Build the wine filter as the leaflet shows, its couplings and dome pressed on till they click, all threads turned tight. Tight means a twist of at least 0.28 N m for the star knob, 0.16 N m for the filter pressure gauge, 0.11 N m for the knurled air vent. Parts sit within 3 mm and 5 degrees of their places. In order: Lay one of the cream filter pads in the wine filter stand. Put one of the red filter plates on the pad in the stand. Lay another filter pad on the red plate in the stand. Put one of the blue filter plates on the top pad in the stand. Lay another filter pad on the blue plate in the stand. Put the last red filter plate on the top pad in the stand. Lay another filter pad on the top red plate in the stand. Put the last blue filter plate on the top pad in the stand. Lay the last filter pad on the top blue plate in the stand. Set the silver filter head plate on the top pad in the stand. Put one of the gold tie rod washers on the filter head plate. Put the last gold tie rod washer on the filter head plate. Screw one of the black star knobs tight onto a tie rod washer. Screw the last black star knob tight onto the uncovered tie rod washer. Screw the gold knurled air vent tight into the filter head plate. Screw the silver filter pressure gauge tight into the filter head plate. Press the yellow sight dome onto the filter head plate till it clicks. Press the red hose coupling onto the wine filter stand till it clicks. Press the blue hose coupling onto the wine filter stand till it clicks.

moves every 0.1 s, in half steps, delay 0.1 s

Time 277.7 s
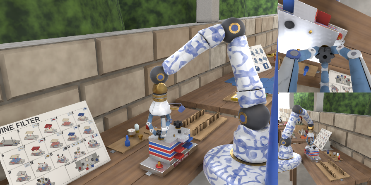C516 R521621506501600499408500461027t500479645i519511645m482512645e591518507

R500496500502612501500
R500496500502610501500
R499496502501610503500
R499496502499612502500
R499496502499612502500
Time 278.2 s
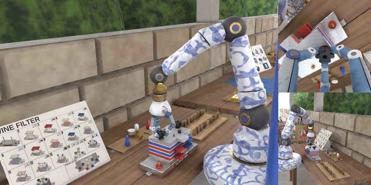C516 R521621506500600500412500547027t500479645i519511645m482511645e591517501

R499496502500612500500
R499496502502610501500
R499496502502610501500i468480475m531478475
R499496502502610501500
R501496503500612500500
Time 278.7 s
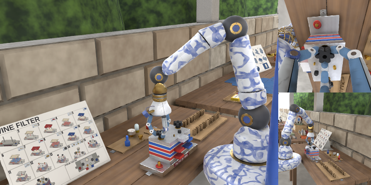C516 R520621506500600500501500600027t500479645i519511645m481511645e590517499

R501496503499612502500
R501496503502612501500
R502496501502612501500
R502496501502610501500e503498499
R501496503500602500500
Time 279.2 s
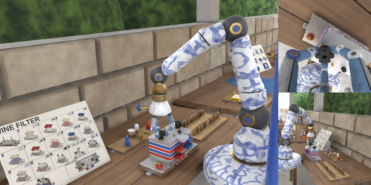C516 R520621506500600500584500554027t500479645i519511645m481511645e590516497

R501496503500568500500
hold
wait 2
Rt500515493i483488490m518488490
Rt500499500i499500500m501500500
Ri501500500m499500500
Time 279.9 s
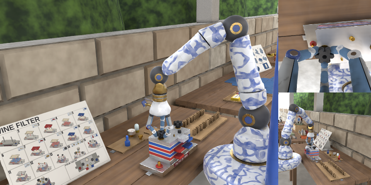C516 R520621506500600500597500526028t500478645i519511646m480510646e590516497

R500496500t500499500i501501500m499501500
Rt500499499i501501499m499501499
Rt500498499i502501499m499501499
Rt500491500i508505500m493505500
Rt500489501i509505501m491506501
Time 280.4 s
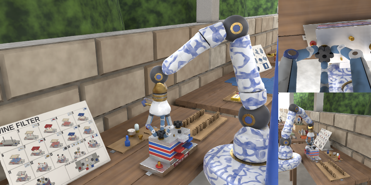C516 R520621506500600500596500527035t500474645i522513645m477512646e590516497

Rt500493501i507504501m493505501
hold
R500500500500476500500
R500500500500434500500
R500500500500402500500
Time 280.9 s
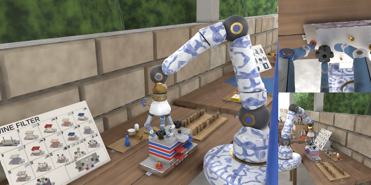C516 R520621506500600500589500546053t500466646i529517646m470518647e590516497

R500500500501390498500
R502500501501386498500
R500500500500386500500
R500498500498388499500
R500498500501388498500
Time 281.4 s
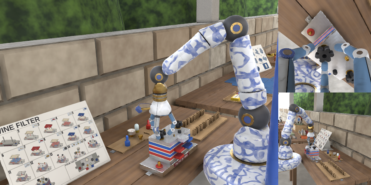C516 R520621506500600500519500598053t500466646i529517646m470518647e590516498

R499500502501388498500e502502516
R500500500500388500500
R499500502498388499500
R501500498501388498500
R500500500501388498500
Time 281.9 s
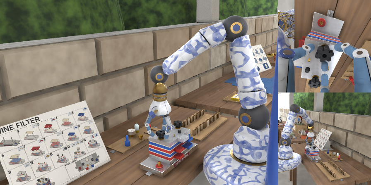C516 R520621506500600500421500561053t500466646i530517646m470518647e591517501

R502500501501388498500
R500500500498388499500e503504520
R500500500498388499500
R499498502501388498500
R500500500501388498500e502506529
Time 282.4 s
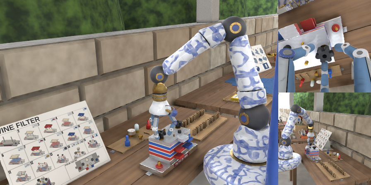C516 R520621506500600500406500466053t500466646i530517646m470518647e591518506

R500500500500388500500
R500500500500388500500
R500500500500386500500e504514545
R500500500501386498500
R502500501501388498500
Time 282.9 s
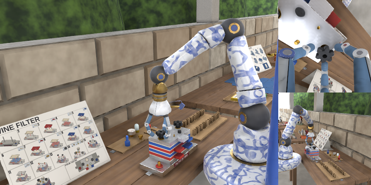C516 R520621506500600500479500402053t500466646i530517646m470518647e592521516

R501500498500388500500
R500500500500388500500e501532565
R499500502500388500500
R498500499500412500500
R500500500500456500500
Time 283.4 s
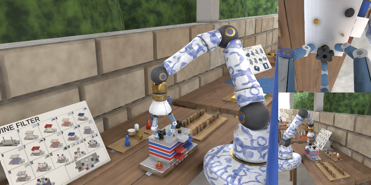C516 R520621506500600500563500423053t500466646i530517646m470518647e592528531

hold
hold
hold
Rt500505500i496497500m505497500
Rt500510500i491494500m509494500
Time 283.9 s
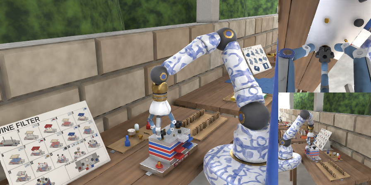C516 R520621506500600500571500430049t500468646i528516646m472517647e592529532

Rt500511500i490494500m510494500
Rt500511500i490494500m510494500
Rt500502499i496498498m504498498
Rt500511495i484491492m516491492
Rt500522487i471483480m529483480
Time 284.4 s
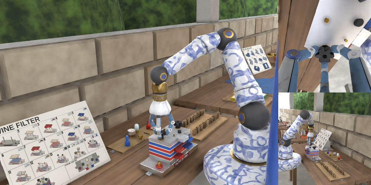C516 R521621506500600500571500430031t500477646i520512646m479512646e592529532

Rt500528483i465479473m535480473
R500498500500524500500t500527484i467480474
R500496500500566500500t500526485i468480475m533481475
R500496500500598500500
R500496500500608500500
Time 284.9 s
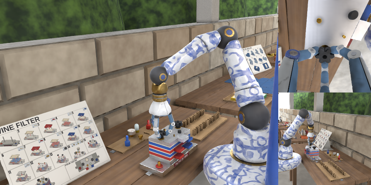C516 R520621506500600500538500408027t500479645i519511645m481511645e592525525

R500496500500610500500
R500496500500610500500
R500496500501612503500
R500496500501610503500
R500496500499610502500
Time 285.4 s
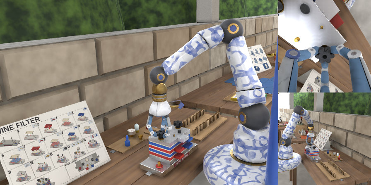C516 R520621506500600500436500423027t500479645i519511645m482511645e592519511

R500496500500610500500
R500496500500612500500
R500496500500612500500i467481475m531479476
R500496500501610503500
R500496500502610501500
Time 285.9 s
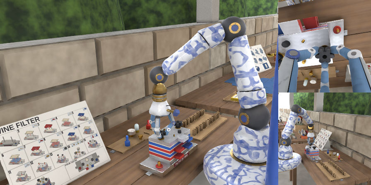C516 R520621506500600500401500511027t500479645i519511645m481511645e591517503

R499496502502610501500e500498489
R499496502499612502500
R501496503499610502500
R502496501500612500500
R500496500502612501500
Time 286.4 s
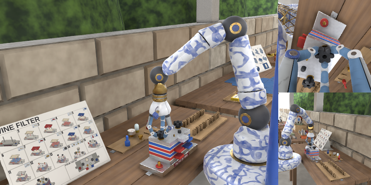C516 R520621506500600499447501585027t500479645i519510645m481511645e590517501

R500496500502610501500
R501496503502610501500
R501496503500610500500
R502496501500610500500
R502496501502612501500
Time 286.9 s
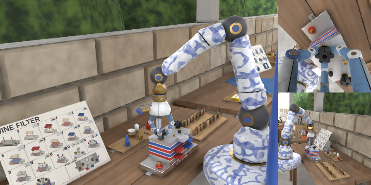C516 R520621506500600499550500587027t500479645i519510645m481511645e590517498

R502496501502612501500
R501496503500612500500
R501496503500586500500
R502496501502544501500
hold
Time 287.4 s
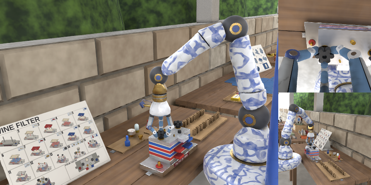C516 R520621506500600500594500535027t500479645i518511645m481510645e590516496

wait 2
Rt500514494i482489490m518489490
Rt500499500i499500500m501500500
Ri501500500m499500500
Rt500499500i501501500m499501500
Rt500499499i501501499m499501499
R500498500t500499499i502501499m499501499
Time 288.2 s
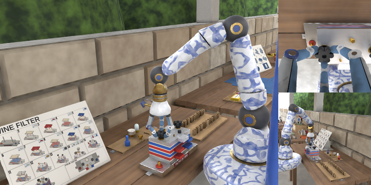C516 R521621506500600500594500534034t500475645i521512646m478512646e590516496

Rt500492500i508505500m492505500
Rt500489501i509505501m491507501
Rt500491501i507504501m493505501
Rt500497501m497502501
R500500500500476500500
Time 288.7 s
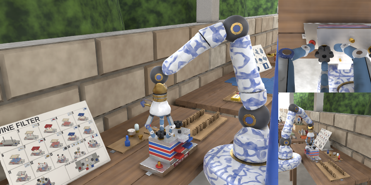C516 R521621506500600500594500535053t500465646i529517646m470517646e590516496

R500500500498434499500
R500500500498400499500e501500513
R499498502500388500500
R499498502500388500500
R500500500501388498500
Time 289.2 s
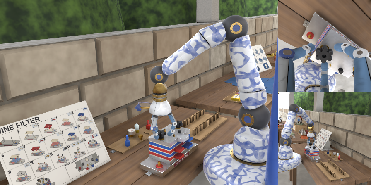C516 R520621506500600500540500591053t500465646i530517646m470517647e590516498

R500500500501388498500
R500500500500388500500
R500500500500388500500
R500500500501388498500
R500500500499388497500e502504518
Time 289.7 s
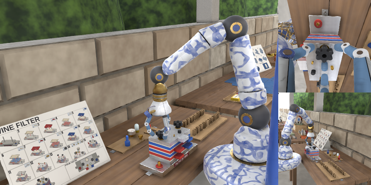C516 R520621506500600500444500583053t500465646i530517646m470517647e590517500

R500500500498388499500
R502500501500386500500
R500500500501388498500
R500500500501388498500e502504522
R500500500500388500500
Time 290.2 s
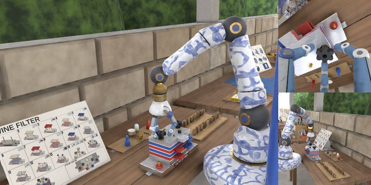C516 R520621506500600500400500497053t500465646i530517646m470517647e591517504

R502498501500388500500
R500498500501388498500
R500500500501388498500e501510537
R500500500501388498500
R500500500500388500500
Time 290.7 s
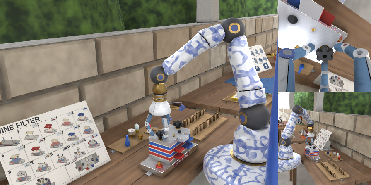C516 R521621506500600500449500414053t500465646i530517646m470517647e592519512

R500500500500388500500
R500500500501388498500
R500500500501388498500
R500500500501388498500e499534568
R500500500498388499500
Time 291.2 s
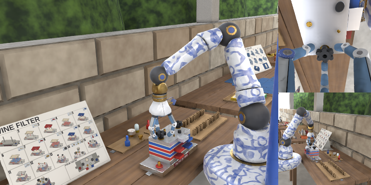C516 R521621506500600500545500411053t500465646i530517646m470517647e592525526

R499500502498412499500
R500500500500454500500
hold
hold
hold
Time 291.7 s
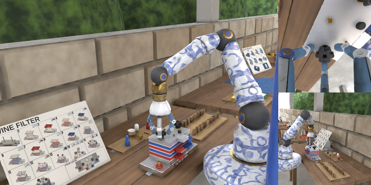C516 R520621506500600500577500436053t500465646i530517646m470517647e592529533

Rt500505500i496498500m505497500
Rt500511500i491495500m510494500
Rt500511500i490495500m511494500
Rt500511500i490495500m511494500
Rt500502499i497498499m504498498
Rt500511495i486492493m516491492
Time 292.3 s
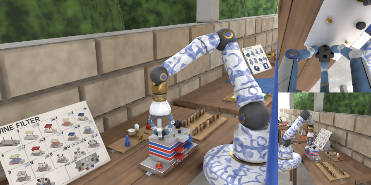C516 R520621506500600500577500436032t500476647i521512647m479512648e592529533

Rt500521489i475485484m527484482
Rt500525486i470482479m532481477
R500498500500524500500
R500498500500566500500
R500498500500600500500
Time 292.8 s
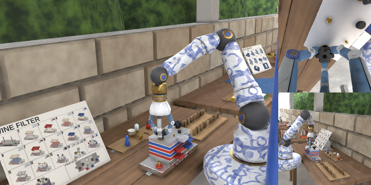C516 R520621506500600500569500427028t500479645i519511645m481511646e592527530

R502498501500612500500t500525486i469483478m531481477
R502498501500612500500t500527484i467481475m533479474
R502498501502612501500
R500498500502612501500
R500496500499612502500t500526485
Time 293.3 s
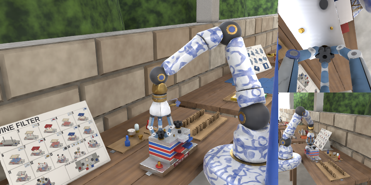C516 R520621506500600500467500405027t500479645i519511645m481511646e592520514

R500496500499612502500
R500496500500612500500
R500496500500612500500
R500496500502612501500
R500496500502614501500
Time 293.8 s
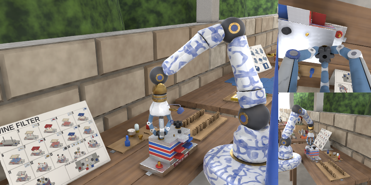C516 R520621506500600500403500477027t500479645i519511645m482511646e591518505

R500496500499612502500
R499496502499612502500
R500496500500612500500
R500496500502612501500
R500496500501612503500
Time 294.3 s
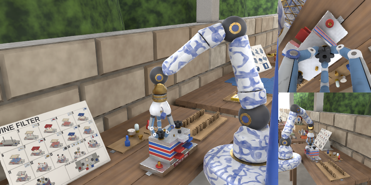C516 R520622506501600500422501562027t500479645i519511645m482511646e590517500

R499496502501614503500
R499496502500614500500
R499496502500612500500
R499496502502612501500
R500496500501612503500e503498497
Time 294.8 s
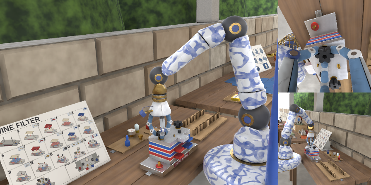C516 R520622506501600500511500599027t500479645i519511645m482511646e589517498

R499496502499612502500
R501496503500614500500
R499496502500612500500
R501496503502588501500
R502496501502546501500
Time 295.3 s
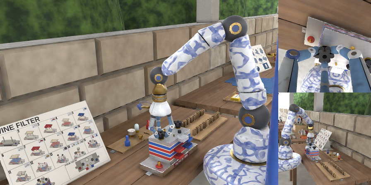C516 R520622506500600500591500540027t500479645i519511645m481511646e590516497

Ri467482476m532479474
hold
hold
Rt500514493i482490490m518488489
Rt500500501i500499500m501500500
